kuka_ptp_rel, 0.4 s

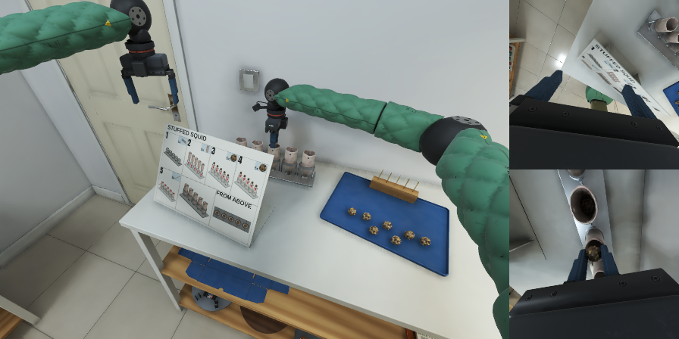R joints 84 26 -86 78 -96 90 -18, 919 -76 147, 0 -1 -100, 94 -34 0, 26. L joints 105 51 -92 97 -80 98 -133, 806 300 374, 0 0 -100, 0 -100 0, 110. Torso joints 727. Base. Camera 153 3 637, 77 0 -63, 0 -100 0

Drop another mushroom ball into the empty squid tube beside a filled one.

R: PTP_REL {A1 0.05, A2 0.00, A3 0.01, A4 0.02, A5 0.04, A6 0.09, A7 0.01}
R: GRIP(35.5)
